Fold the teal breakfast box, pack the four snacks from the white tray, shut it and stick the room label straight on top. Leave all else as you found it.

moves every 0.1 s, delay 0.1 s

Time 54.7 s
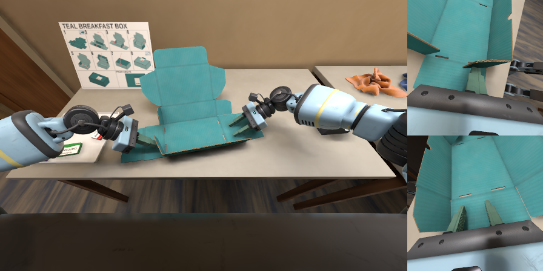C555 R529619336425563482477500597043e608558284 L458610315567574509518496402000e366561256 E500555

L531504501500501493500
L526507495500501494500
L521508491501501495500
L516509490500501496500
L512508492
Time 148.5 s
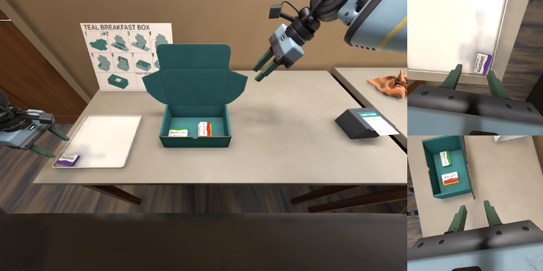C555 R543567357453587511502488599040e608523284 L374606308500600500486500401058e356546233 E500555

L500514491500499500500
L500517489500499500497
L500517490
L499515494500500500497
L500513498
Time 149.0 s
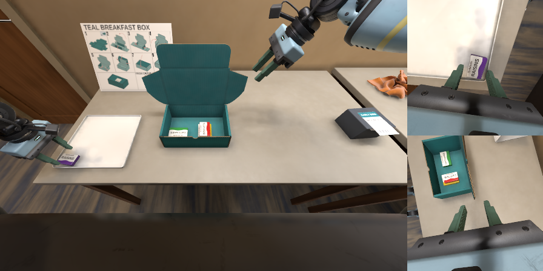C555 R543567357453587511502488599040e608523284 L374614303500600500487500401049e355546229 E500555

L500510500500500500497
L500506501
L500503505500500500497
L500501509
L500500511500500500497
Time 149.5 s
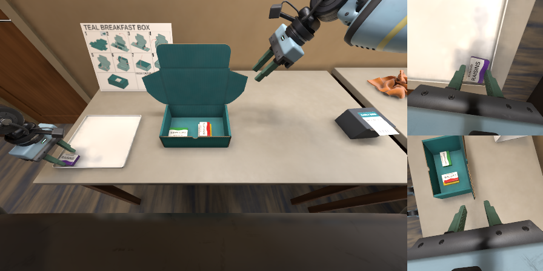C555 R543567357453587511502488599040e608523284 L373617305500600500487500401043e355547230 E500555

L500499511
L500495507501500500497
L500490502500500500518
L500485500
L500482500
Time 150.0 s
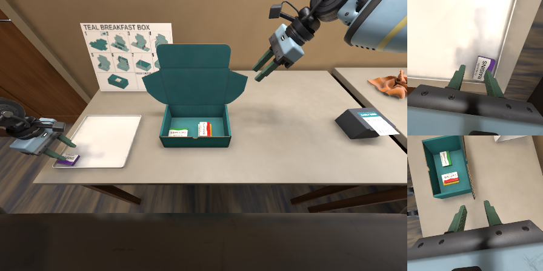C555 R543567357453587511502488599040e608523284 L374613308500600500487500401058e356547234 E500555

L500481500
L500482500
L500489500
hold
hold
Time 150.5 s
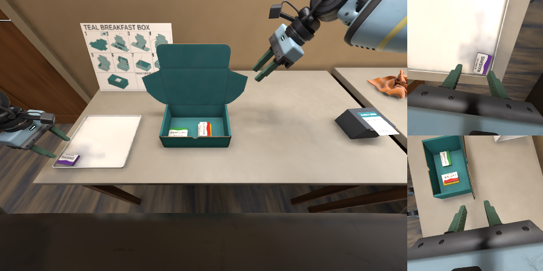C555 R543567357453587511502488599040e608523284 L374606308500600500487500401058e356546233 E500555

hold
L500507495500500500497
L500514491
L500518489500500500497
L500517490
L500515493500501500497
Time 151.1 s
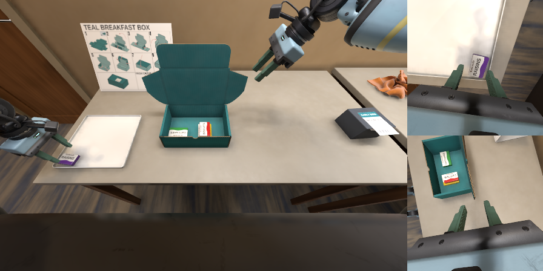C555 R543567357453587511502488599040e608523284 L374612304500600500487500401052e355546231 E500555

L500513498
L500510500500500500497
L500506501
L500503505500500500497
L500501509
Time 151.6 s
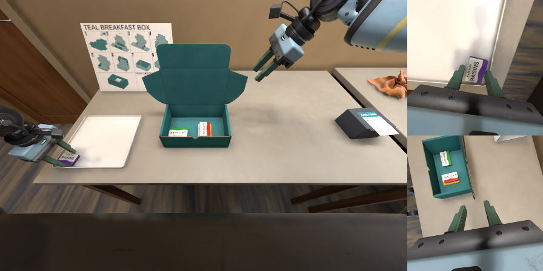C555 R543567357453587511502488599040e608523284 L374618304500600500486500401043e355547230 E500555

L500500512501500500497
L500499511
L500495507500500500500
L500490503500500500516
L500485500
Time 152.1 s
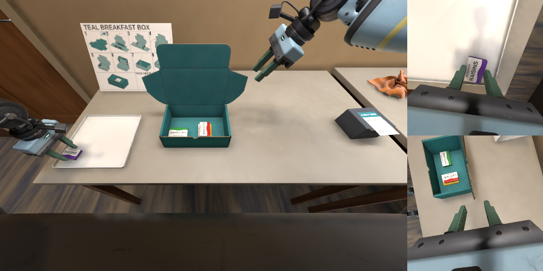C555 R543567357453588511502488599040e608523284 L374616308500600500486500401041e356548234 E500555

L500482499
L500481500
L500482500
L500489500
hold
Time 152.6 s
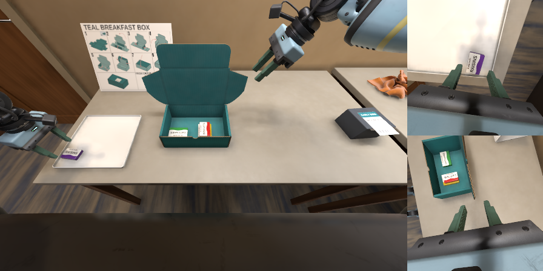C555 R543567357453587511502488599040e608523284 L374607308500600500486500401057e356546233 E500555

hold
hold
L501513501
L502525501500501500500
L501526501e501502505
L500519501
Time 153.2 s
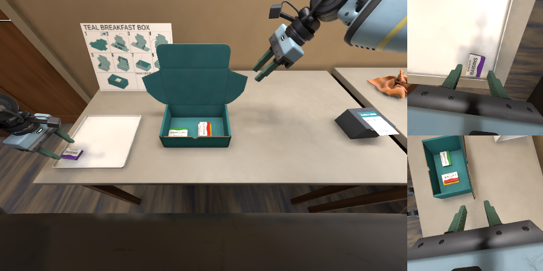C555 R543567357453588511502488599040e608523284 L374614309500600500485500401057e356548234 E500555

L500511501
L500508499
hold
hold
L500500500500500500497
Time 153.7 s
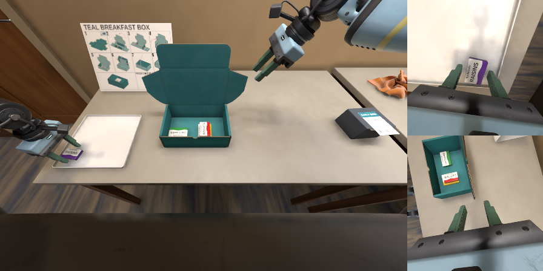C555 R543567357453587511502488599040e608523284 L374618309500600500485500401057e356548235 E500555

hold
L500500500500500500497
hold
L500500500500500500497
hold
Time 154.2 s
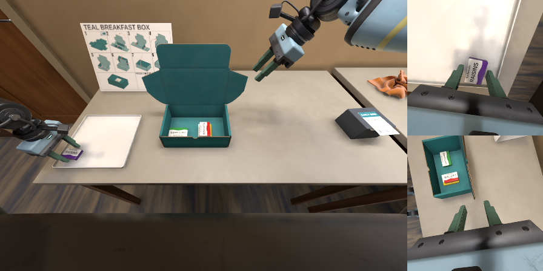C555 R543567357453587511502488599040e608523284 L374618309500600500485500401051e356548235 E500555

L500500500500500500497
hold
L500500500500500500497
hold
L500500500500500500497
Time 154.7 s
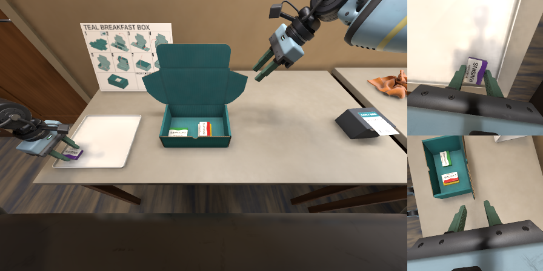C555 R543567357453587511502488599040e608523284 L374618309500600500485500401041e356548235 E500555

hold
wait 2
L500477500
L502454500500499500500
L507445502500498500500
L516451504
